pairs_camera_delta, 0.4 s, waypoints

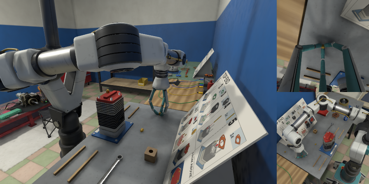R 116 113 753, 2 93 36, -53 32 -78, 10, tips 0 -11 199, 11 6 199, -9 5 199. Camera 392, -2 -93 -36

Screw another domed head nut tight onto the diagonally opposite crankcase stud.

position x=-2 y=-21 z=-10 rotation rx=+0.0 ry=-0.1 rz=-0.1 grip=-10 thumb thumb_x=+0 thumb_y=+8 thumb_z=-3 index index_x=-11 index_y=-6 index_z=-4 middle middle_x=+11 middle_y=-6 middle_z=-4
